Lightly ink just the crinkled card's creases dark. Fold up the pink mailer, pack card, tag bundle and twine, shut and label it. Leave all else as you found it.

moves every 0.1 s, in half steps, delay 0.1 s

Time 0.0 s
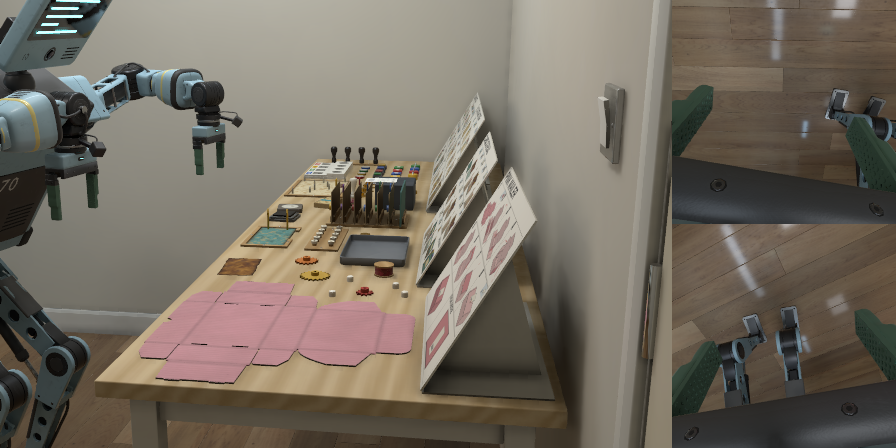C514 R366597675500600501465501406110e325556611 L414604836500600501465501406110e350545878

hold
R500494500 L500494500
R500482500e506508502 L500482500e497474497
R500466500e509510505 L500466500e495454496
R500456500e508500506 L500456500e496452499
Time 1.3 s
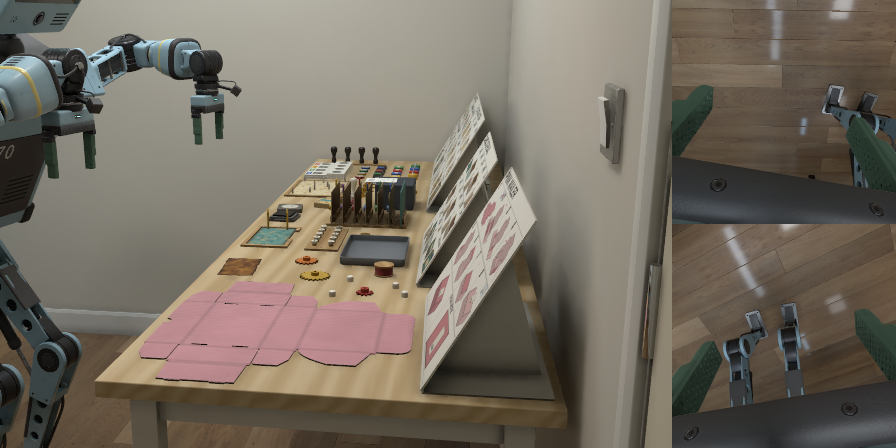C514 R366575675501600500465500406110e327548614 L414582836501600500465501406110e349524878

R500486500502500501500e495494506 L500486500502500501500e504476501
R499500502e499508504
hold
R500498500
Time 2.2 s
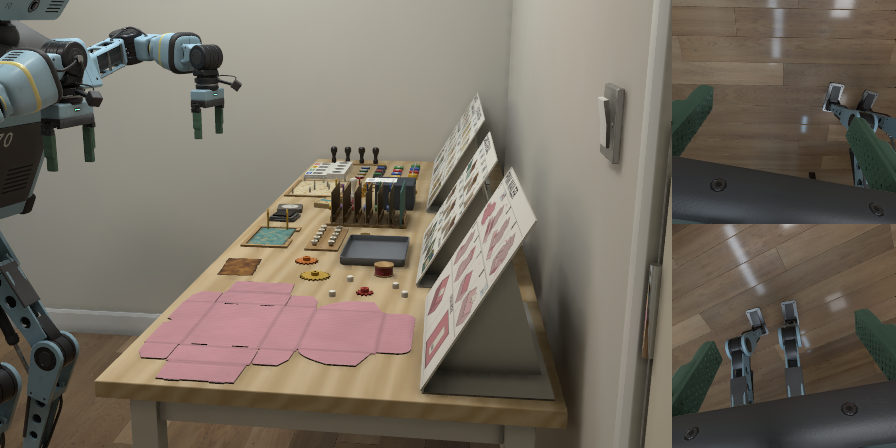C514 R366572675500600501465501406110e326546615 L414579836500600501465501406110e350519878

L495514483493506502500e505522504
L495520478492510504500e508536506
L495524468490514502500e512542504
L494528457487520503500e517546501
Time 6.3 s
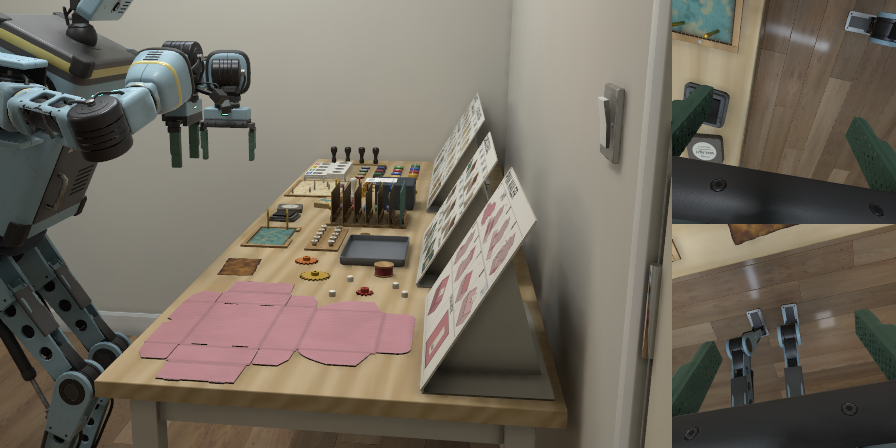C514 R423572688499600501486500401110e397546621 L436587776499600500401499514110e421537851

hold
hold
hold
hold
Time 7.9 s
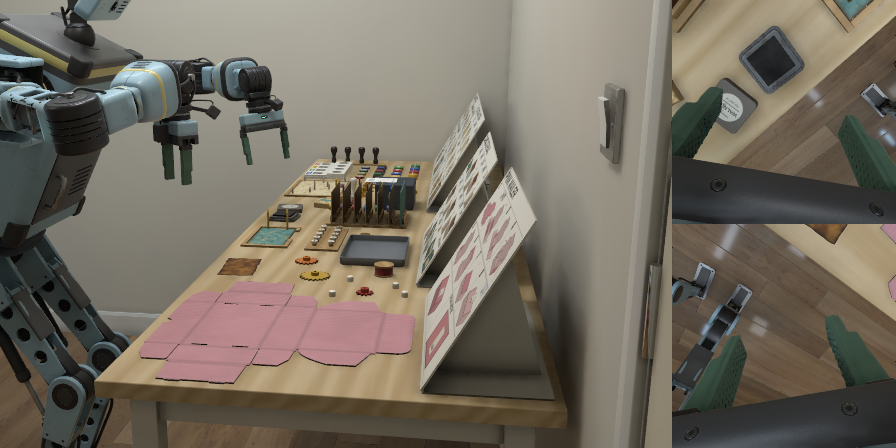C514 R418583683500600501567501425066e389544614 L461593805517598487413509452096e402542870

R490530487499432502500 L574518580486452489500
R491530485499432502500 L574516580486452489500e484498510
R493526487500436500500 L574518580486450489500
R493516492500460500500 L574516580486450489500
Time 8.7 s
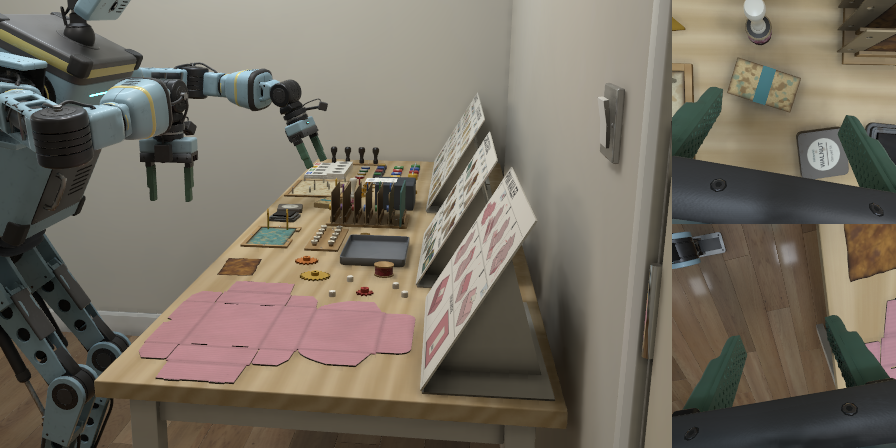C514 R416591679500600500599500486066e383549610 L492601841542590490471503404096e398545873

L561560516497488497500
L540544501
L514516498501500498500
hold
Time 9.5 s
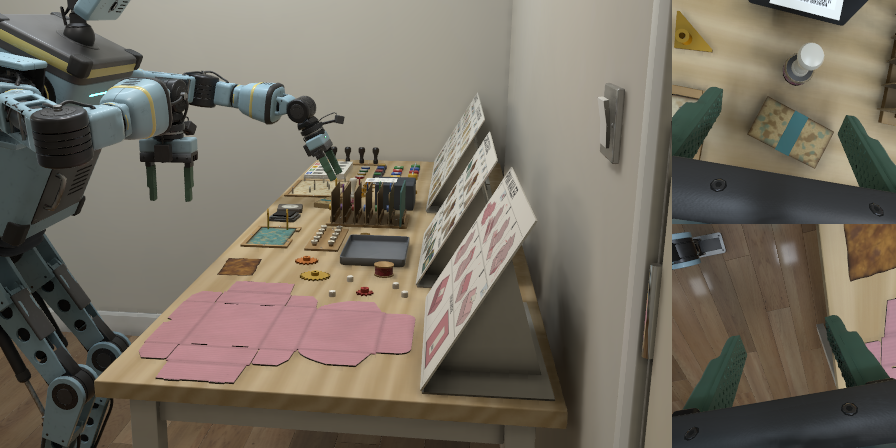C514 R416591679500600500599500486066e383549610 L504611847546588493485500401096e405550867

L501500496
hold
hold
L528534484498500499468
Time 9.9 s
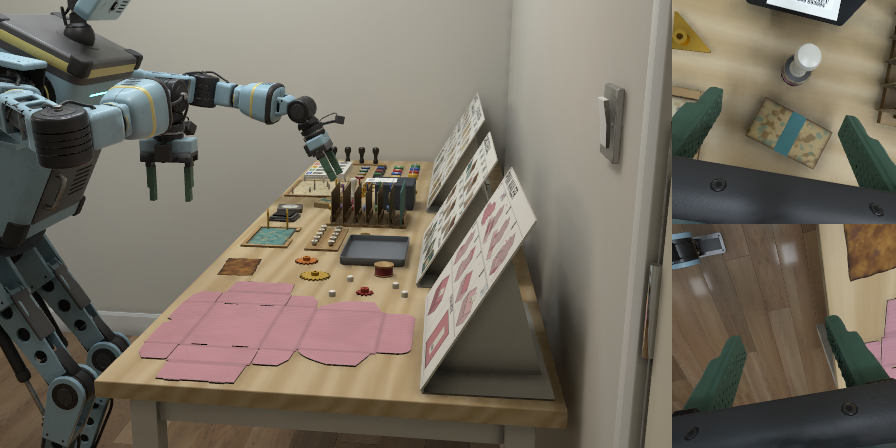C514 R416591679500600500599500486066e383549610 L505611847546588493485500401096e406550867

L554564471e558528444
L554568474
L544552487500498500500
L533546494
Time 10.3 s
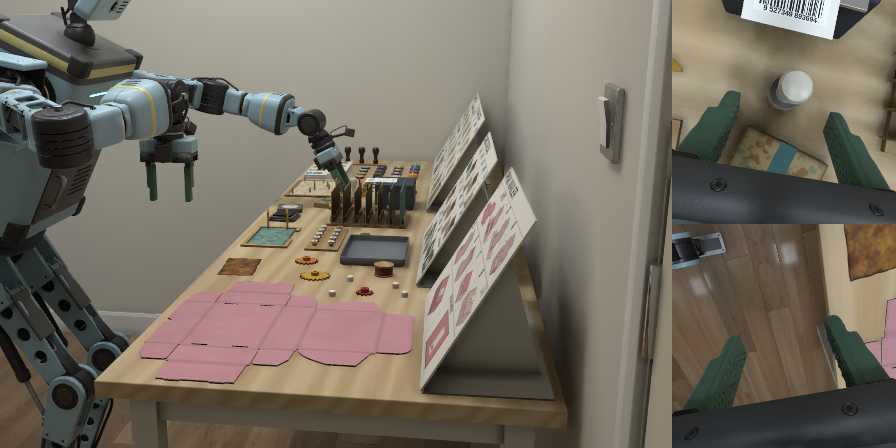C514 R416591679500600500599500486066e384549610 L514623842546588492485500401064e416556855

L531540494
L518526497
hold
L502500501
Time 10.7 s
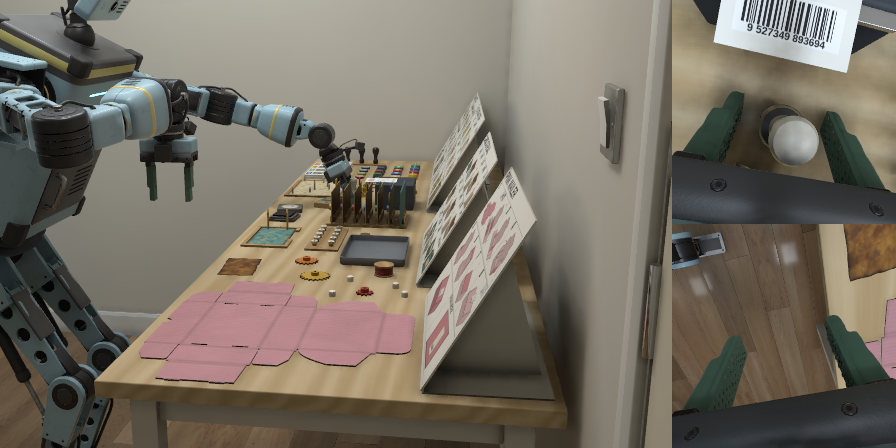C514 R416591679500600500599500486066e384549610 L519630841546588492485499401064e420560848

hold
hold
hold
hold
L499498502
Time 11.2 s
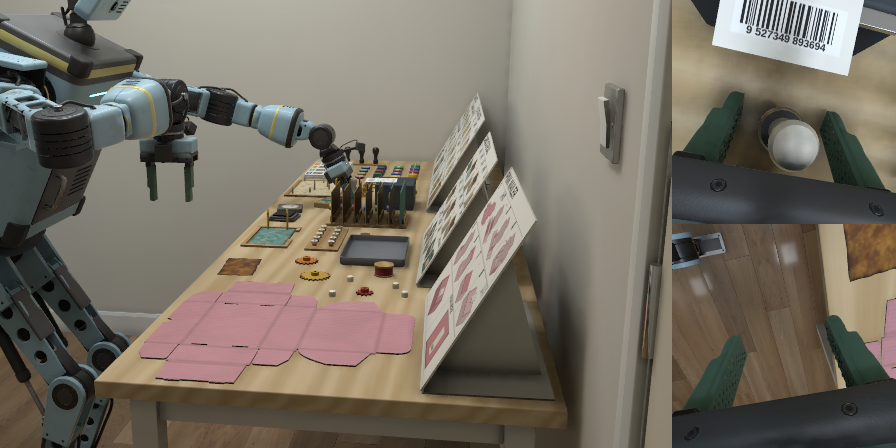C514 R416591679500600500599500486066e384549610 L519630841546588493485499401064e420560848

L497498503
hold
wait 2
L500502500
L500506500
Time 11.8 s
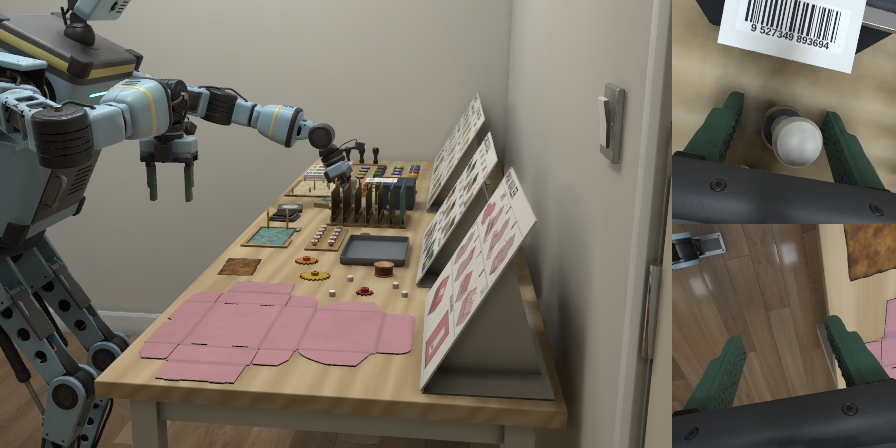C514 R416591679500600500599500486066e384549610 L519630842546588493486500401064e420560848

L501510498
L500500500
hold
hold
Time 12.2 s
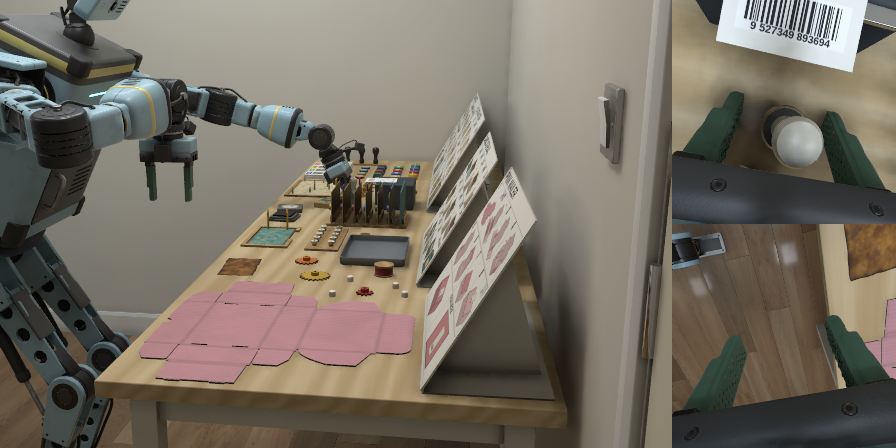C514 R415591679500600500599500486066e383549610 L519630842547588493486500401064e420560848

hold
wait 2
L500500500500500500492
L493494499
L487488500503502500462
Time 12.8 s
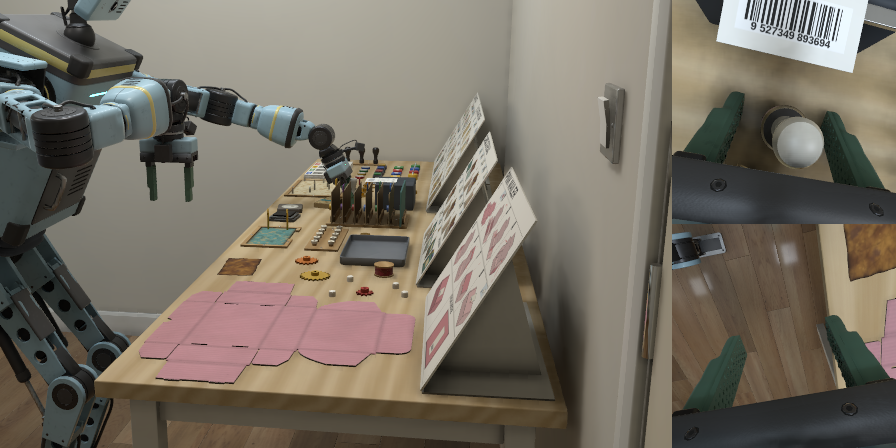C514 R416591679500600500599500486066e384549610 L519630842546588493486500401057e420560848

L490490502
L497498500500500500500
hold
hold
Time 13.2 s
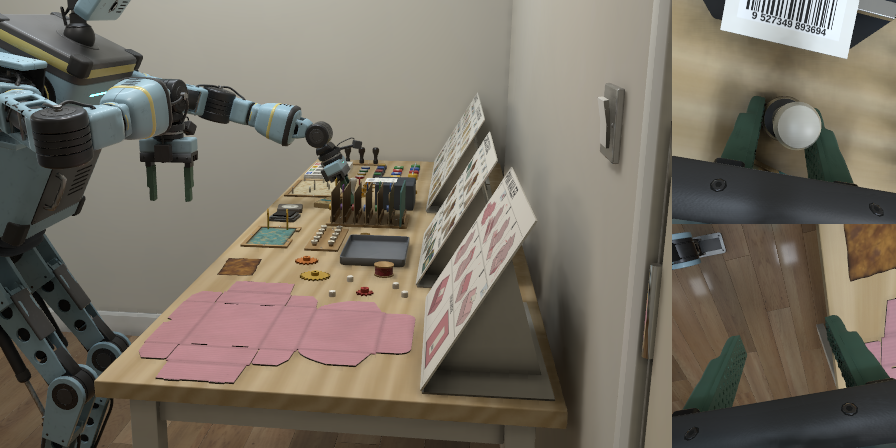C514 R416591679500600500599500486066e384549610 L517628842547588493485501401032e418559851

hold
L500500500
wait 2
L499470502
L499436502
L497408500
L494400498499502502500
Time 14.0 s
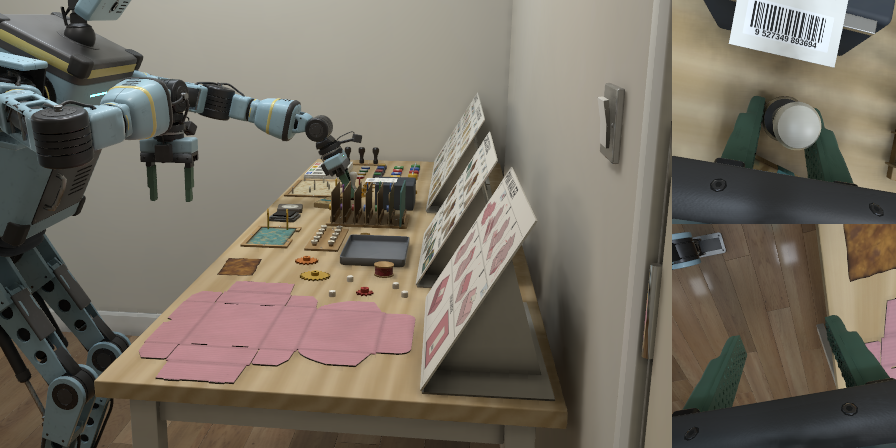C514 R416591679500600500599500486066e384549610 L517622842547588493485501401032e417556853

L483408492499510502500
L467424481500522500500e474464536
L444446471500540500500
L425464460499554502500
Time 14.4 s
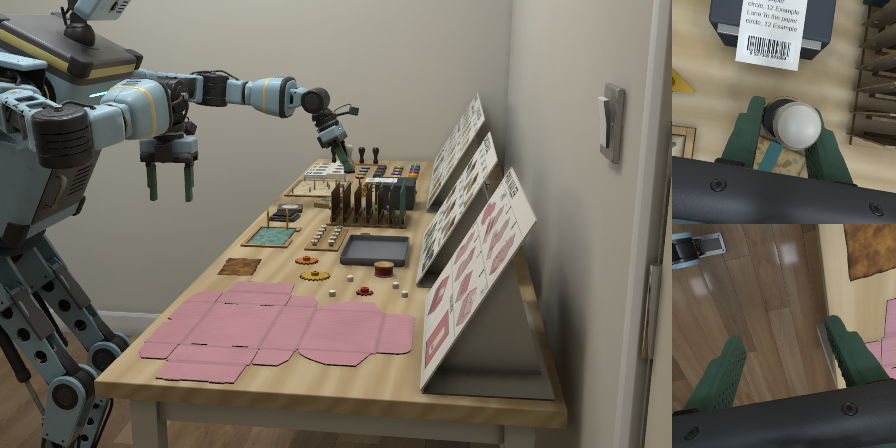C514 R416591679500600500599500486066e383549610 L513602840546588490477500403032e413548860

L414478454499562502500
L410480453500564500500
L408480452499564502500
L405478452499564502500
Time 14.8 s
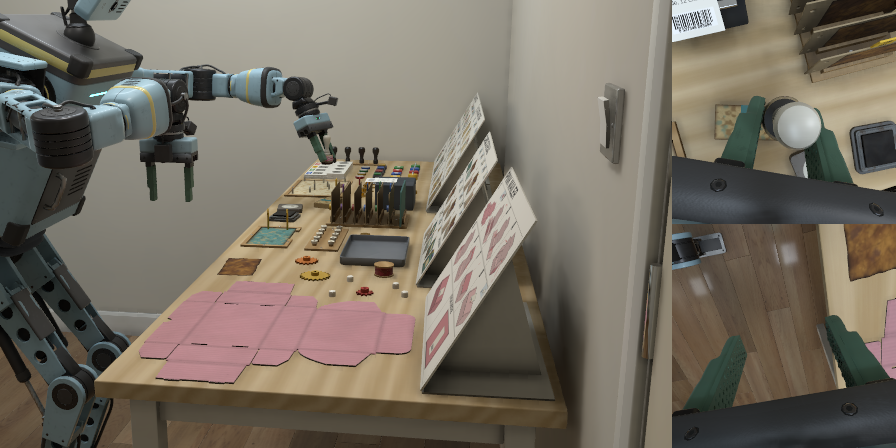C514 R416591679500600500599500486066e383549610 L496595830538588472438501421032e403546869

L405480452499564502500
L407482453499562502500e473490517
L417494456499558502500e484492510
L433512459499550502500e491502505
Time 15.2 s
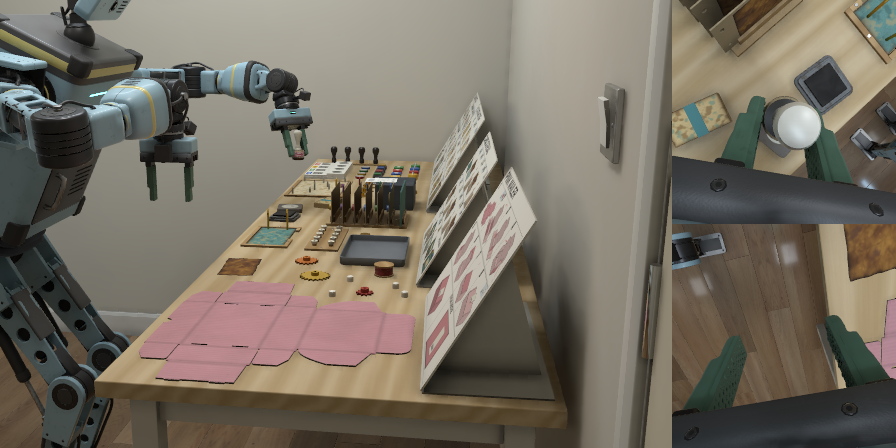C514 R416591679500600500599500486066e383549610 L473590819518588457407501462032e394544875

L459550462499530502500e501514498
L485574465e512518492
L498556478500502500500
hold
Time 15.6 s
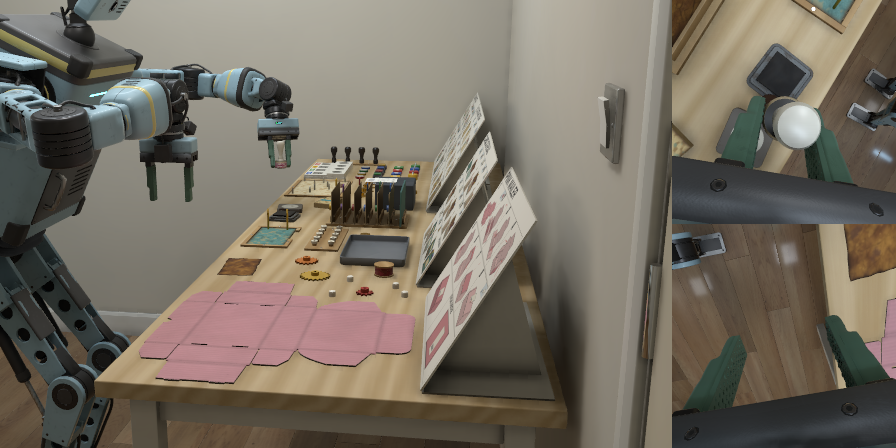C514 R416591679500600500599500486066e383549610 L466600811509588454402500480032e395546874

hold
hold
L498458499
L495420493
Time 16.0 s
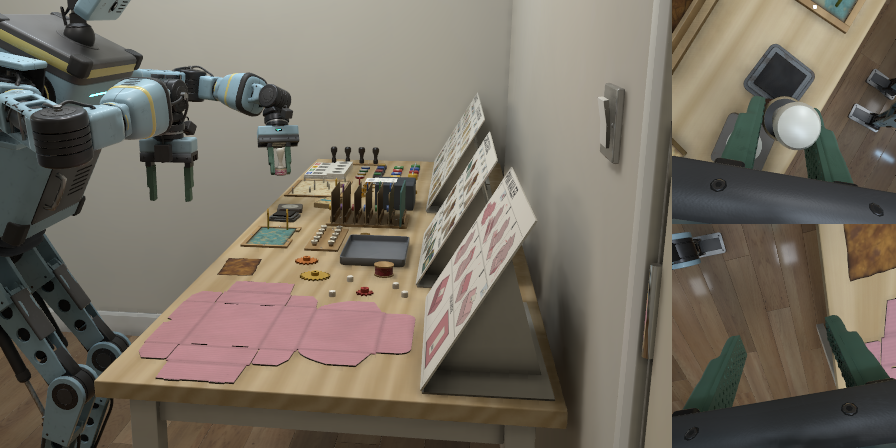C514 R416591679500600500599500486066e383549610 L466601811509588454402500480032e395546874

L480426474
L462458451
L449484433
L439500423
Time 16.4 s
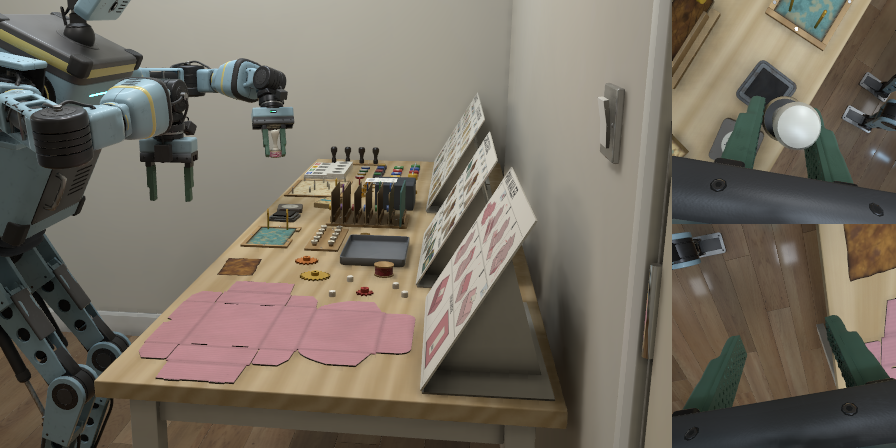C514 R416591679500600500599500486066e383549610 L462588805510588454402500480032e395544875

L436506417
L434506416e519496489
L434506416499498502500e525498484
L441504424
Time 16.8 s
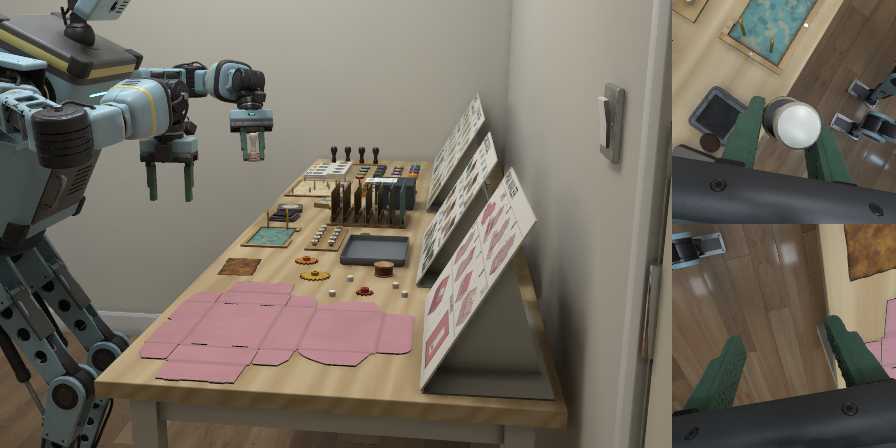C514 R416591679500600500599500486066e384549610 L448589787509588454402500480032e397544873

L464504453
L487502484
hold
hold
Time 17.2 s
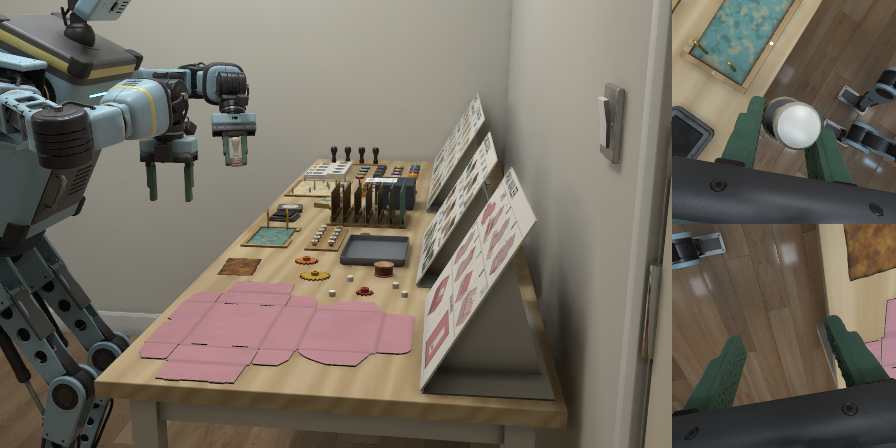C514 R416591679500600500599500486066e384549610 L440590776509588454402500479032e402545870

hold
hold
B500501500
B500504500
B499509500
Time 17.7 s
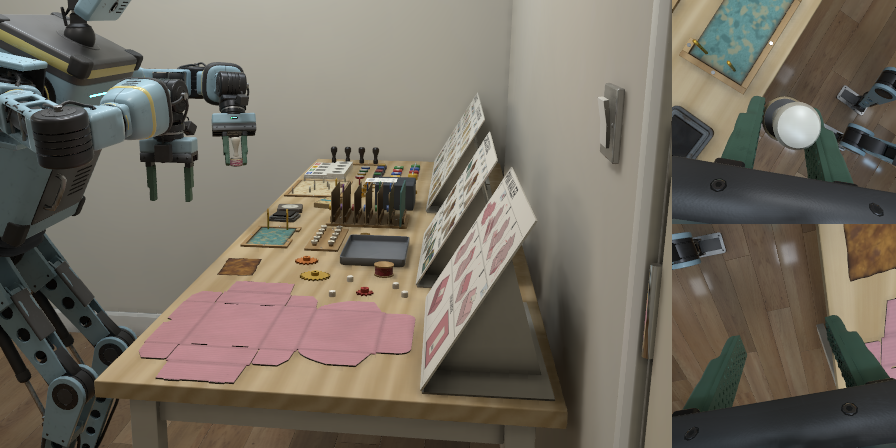C514 R416591679500600500599500486066e384549611 L440590776509588454402499479032e402545871

B499515500
B499520500
B499523500
B498527500
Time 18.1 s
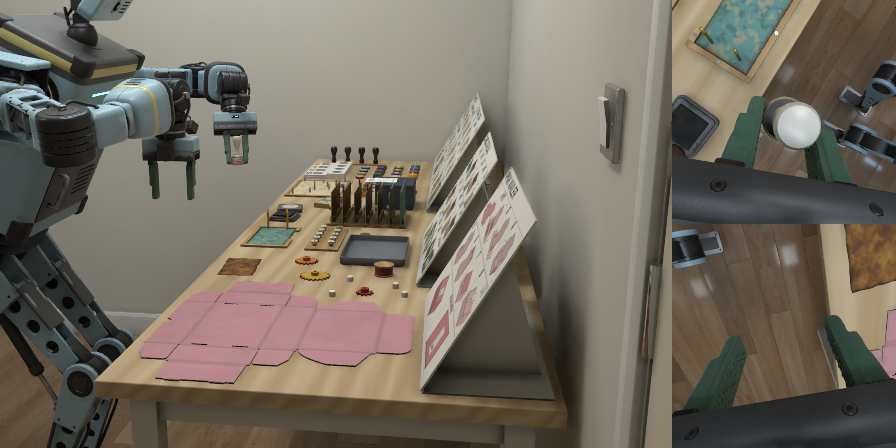C514 R416591685500600500599500486066e384549616 L441590782509588454402500479032e402545876

B498530500
B498533500
B498535501
B497536501
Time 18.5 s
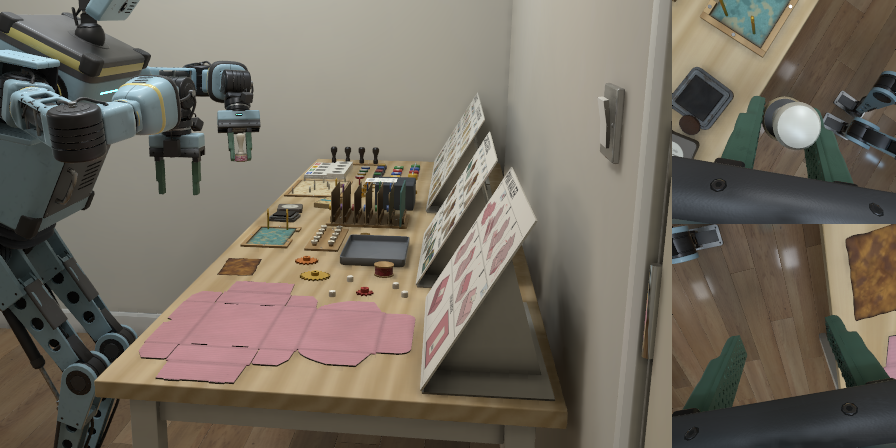C514 R417591699500600500599500486066e386549633 L442590797509588454402500479032e403545893

B497536500
B498536500
B498536500
B498535500
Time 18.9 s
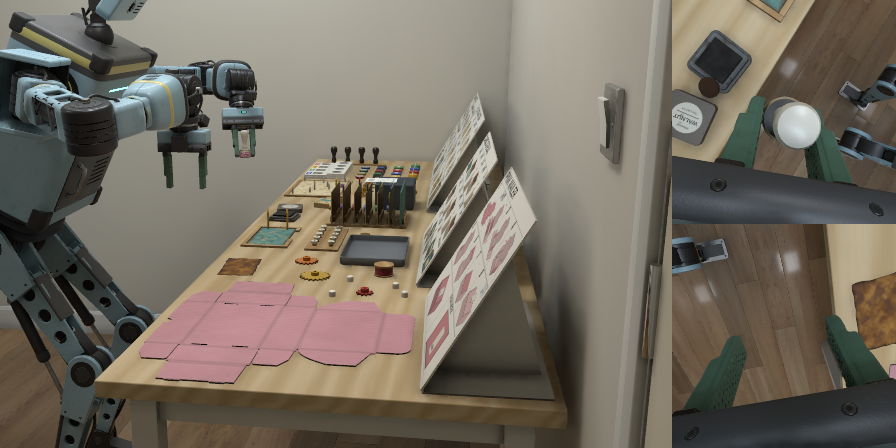C514 R418591714500600500599500486066e386549645 L443590811509588454402500479032e404545905

B498533500
B498530500
B498527500
B498523500
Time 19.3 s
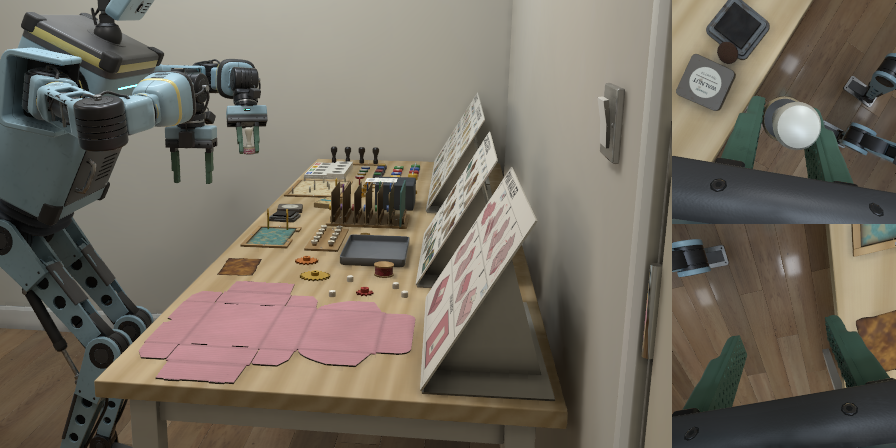C514 R419591728500600500599500486066e388549660 L444590826509588454402499479032e405545920

B499519500
B499515500
B499510501
B500505501
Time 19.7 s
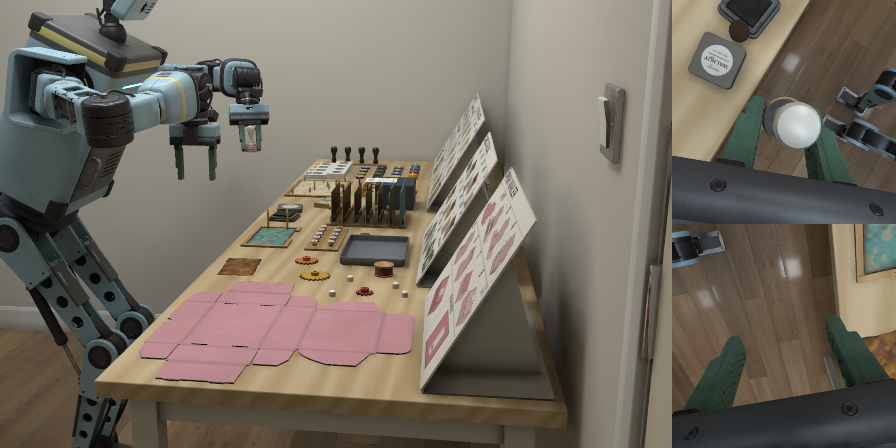C514 R420591737500600500599500486066e388549668 L444590835509588454402499479032e406545928

hold
hold
hold
hold
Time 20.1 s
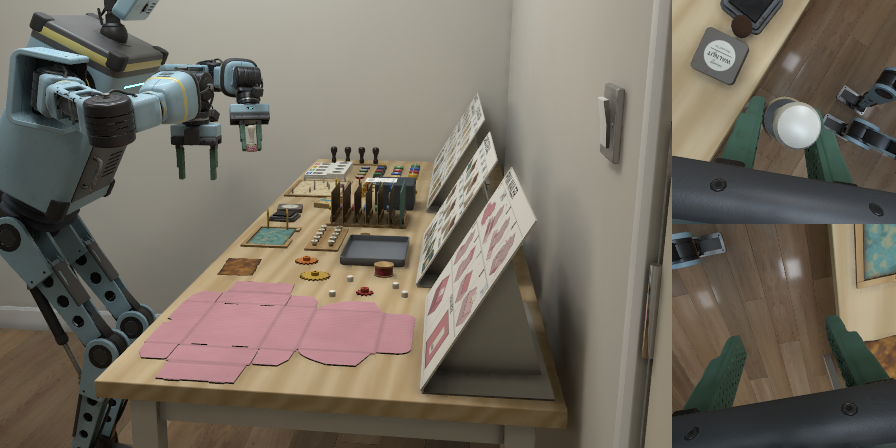C514 R420591738500600500599500486066e389549670 L445590836509588454402499479032e406545930

R505500507500500500486
R528504538503502500500
R555506572507504498500
R568508588510506498500
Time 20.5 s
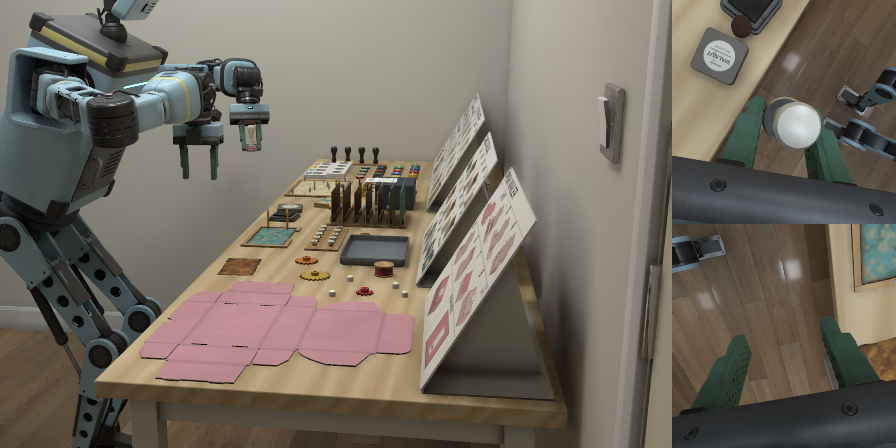C514 R423591741500600501599500485052e392549672 L444590836510588454402500479032e406545930

R569508589510506498500
R568508588507506498500
R569508589508506496500e557502576
R569508589508506496500
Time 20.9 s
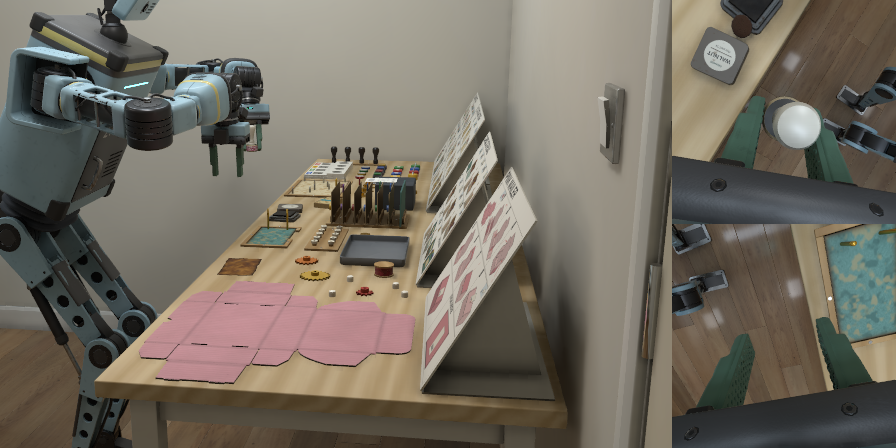C514 R438593761501600507598500481052e407553688 L445590836509588454402499479032e406545930

R569508589508506496500
R568508588508506496500
R565514585511504496500
R558534578511504496500
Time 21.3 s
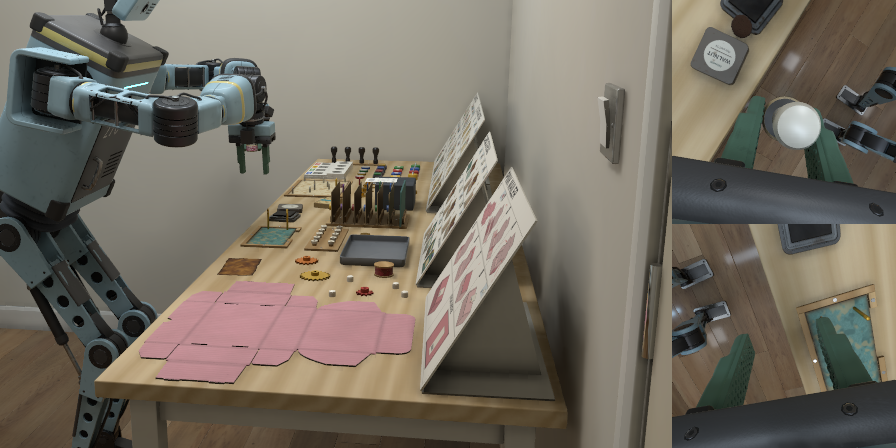C514 R453595780503599513597500477052e417553706 L445590836509588454402499479032e406545930

R550558569511502496500
R542578559512500494500
R534580550512500494500e499540540
R519552531508500496500
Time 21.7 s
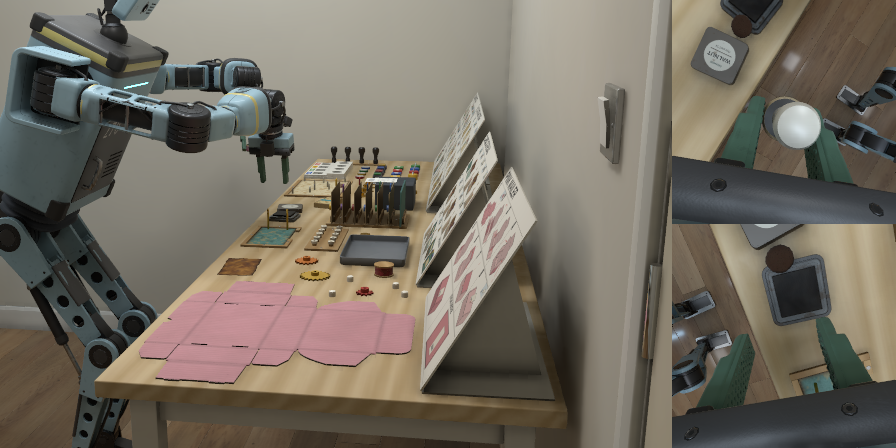C514 R464606796505598521597500475052e419560720 L445590836509588454402499479032e406545930

R507518511
hold
hold
hold
